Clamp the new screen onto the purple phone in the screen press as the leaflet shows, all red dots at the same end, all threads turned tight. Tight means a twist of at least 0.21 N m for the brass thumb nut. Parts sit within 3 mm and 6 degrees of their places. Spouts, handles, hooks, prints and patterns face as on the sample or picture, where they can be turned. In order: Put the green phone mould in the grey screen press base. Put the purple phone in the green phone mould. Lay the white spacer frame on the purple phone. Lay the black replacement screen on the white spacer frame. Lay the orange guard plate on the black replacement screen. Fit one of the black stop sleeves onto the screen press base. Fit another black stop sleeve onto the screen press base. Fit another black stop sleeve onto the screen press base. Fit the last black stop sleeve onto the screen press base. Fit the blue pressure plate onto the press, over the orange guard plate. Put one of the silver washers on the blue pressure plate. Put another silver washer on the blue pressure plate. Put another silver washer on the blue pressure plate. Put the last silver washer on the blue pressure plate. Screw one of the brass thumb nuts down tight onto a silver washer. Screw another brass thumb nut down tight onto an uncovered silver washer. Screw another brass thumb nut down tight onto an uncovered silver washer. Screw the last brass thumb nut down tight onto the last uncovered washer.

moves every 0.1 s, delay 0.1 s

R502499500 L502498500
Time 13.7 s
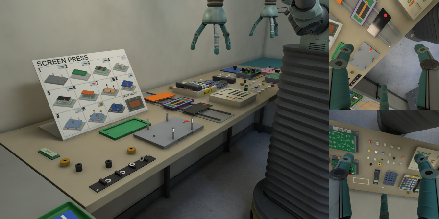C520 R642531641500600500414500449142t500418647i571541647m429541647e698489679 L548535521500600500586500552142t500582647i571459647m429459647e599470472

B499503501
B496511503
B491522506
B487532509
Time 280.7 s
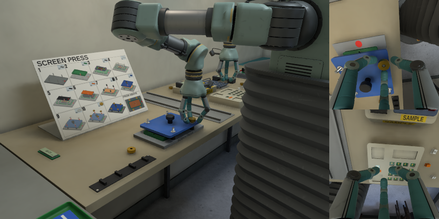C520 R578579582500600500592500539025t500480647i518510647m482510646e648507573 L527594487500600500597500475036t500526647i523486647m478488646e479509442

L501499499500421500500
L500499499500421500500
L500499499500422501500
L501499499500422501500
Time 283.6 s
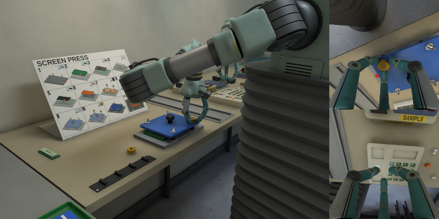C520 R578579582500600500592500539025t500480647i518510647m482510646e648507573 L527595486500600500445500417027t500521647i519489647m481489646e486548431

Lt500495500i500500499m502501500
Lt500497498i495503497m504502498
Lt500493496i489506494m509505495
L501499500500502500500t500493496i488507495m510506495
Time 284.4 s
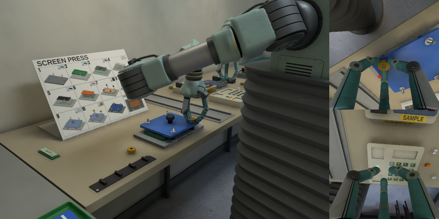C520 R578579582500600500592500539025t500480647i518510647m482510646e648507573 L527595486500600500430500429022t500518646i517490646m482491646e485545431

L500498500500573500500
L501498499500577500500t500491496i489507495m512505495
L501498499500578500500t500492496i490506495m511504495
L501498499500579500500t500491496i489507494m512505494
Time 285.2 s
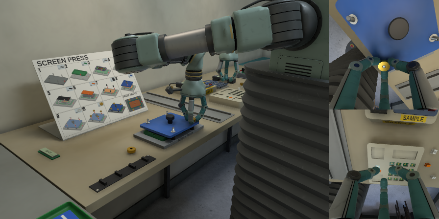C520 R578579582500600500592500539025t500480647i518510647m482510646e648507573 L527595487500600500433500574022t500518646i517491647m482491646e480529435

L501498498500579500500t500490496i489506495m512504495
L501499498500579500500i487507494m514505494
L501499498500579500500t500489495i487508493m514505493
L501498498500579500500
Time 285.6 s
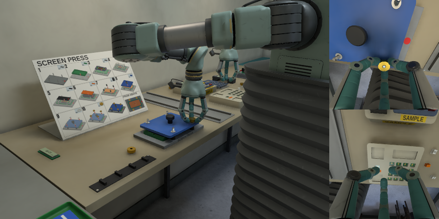C520 R578579582500600500592500539025t500480647i518510647m482510646e648507573 L527595487499600500523500597022t500518646i516491646m483491646e479520438

L501498498500578500500
L501498498499577500500
L501498498499577500500
L501498498500577500500
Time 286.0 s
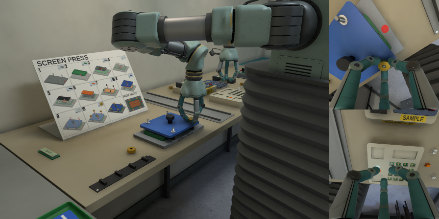C520 R578579582500600500592500539025t500480647i518510647m482510646e648507573 L527595487500600500588500548021t500518646i517491646m483491646e479513441

L500498498500578500500
L500498498500579500500
L500498498500579500500
L500499498500579500500
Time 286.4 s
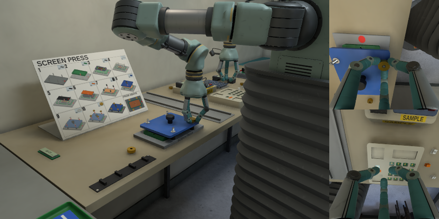C520 R578579582500600500592501539025t500480647i518510647m482510646e648507573 L527595487500600500597500476021t500518646i517491647m483491646e480507443

L500499498500579500500
L500498499500578500500
L500498499500571500500e504485508
L500498499500562500500e502494504
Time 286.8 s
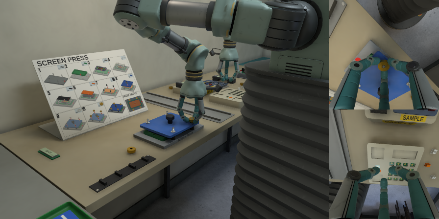C520 R578579582500600500592501539025t500480647i518510647m482510646e648507573 L527595487500600500538500407021t500517646i517491646m483490646e482498448

L500498499500543500500t500491496i488505495m511505495
Lt500493497i490504496m509504496
hold
hold
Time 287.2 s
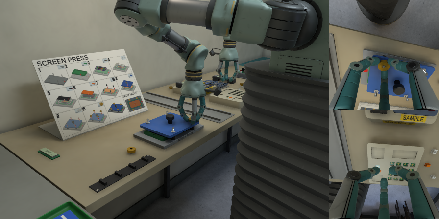C520 R578579582500600500592500539025t500480647i518510647m482510646e648507573 L527595487500600500502500400022t500517646i517490647m482490646e482498448

hold
hold
L500498499500498501500t500494498i492504497m508503497
L500498499500494501500t500498499i497502499m503501499
L500499499500481500500t500501500i501500500m499500500
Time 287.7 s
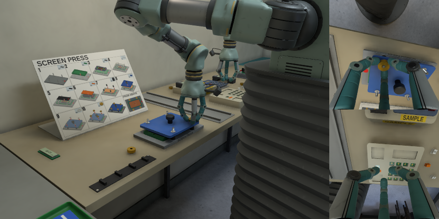C520 R578579582500600500592501539025t500480647i518510647m482510646e648507573 L527595487500600500503500400023t500518647i517490647m482490646e482498448

L500499499500466500500t500502500i501499500m498499500
L500499499500449500500t500503500i502498500m497498500
L501499499500436500500t500504500i502497500m496498500
L501499499500427500500t500505500i504497499m497498500
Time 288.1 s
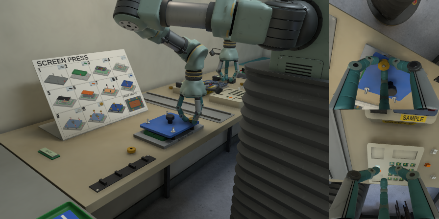C520 R578579582500600500592500539025t500480647i518510647m482510646e648507573 L527595487500600500547500412030t500522647i520489647m479489646e481502445

L501499499500423500500i503498499m499499500
L501499499500422500500
L500499499500422501500t500501500
L500499499500422501500
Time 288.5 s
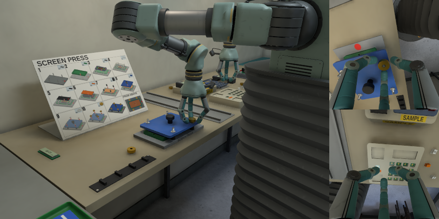C520 R578579582500600500592500539025t500480647i518510647m482510646e648507573 L527595487500600500597500475035t500525647i522487646m478488646e479510441

L501499499500422500500
L501499499500421500500
L501499499500421500500
L501499499500421500500
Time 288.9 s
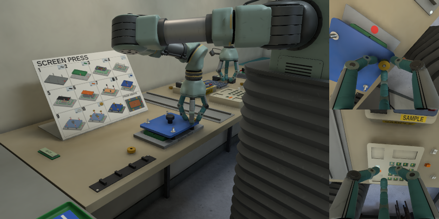C520 R578579582500600500592500539025t500480647i518510647m482510646e648507573 L527595487500600500583500557036t500525647i523487646m478488646e479518438

L500499499500422501500
L501499499500422500500
L501499499500422500500
L501499499500421500500
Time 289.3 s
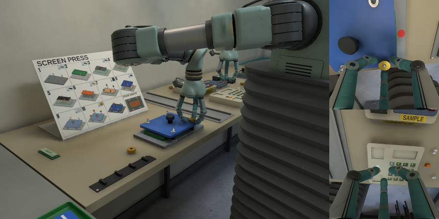C520 R578579582500600500592500539025t500480647i518510647m482510646e648507573 L527595487500600500512500599036t500526647i523487646m478488646e480526436

L501499499500421500500
L500499499500421501500
L500499499500422501500
L500499500500422500500
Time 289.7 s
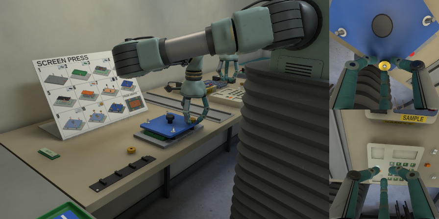C520 R578579582500600500592500539025t500480647i518510647m482510646e648507573 L527595487500600500441500581036t500526647i523487646m478488646e480532434

L501499500500422500500
L501499500500421500500
L501499499500421500500
L501499499500421500500
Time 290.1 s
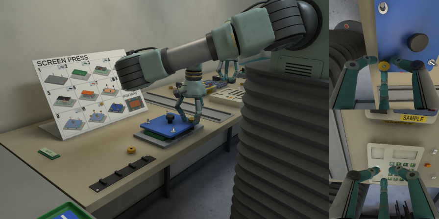C520 R578579582500600500592500539025t500480647i518510647m482510646e648507573 L527595487500600500400500510036t500526647i523487646m478488646e483540432

L501499499500423500500
L501499499500430500500e506514499
L501499499500441500500e502503501
L500499499500460500500
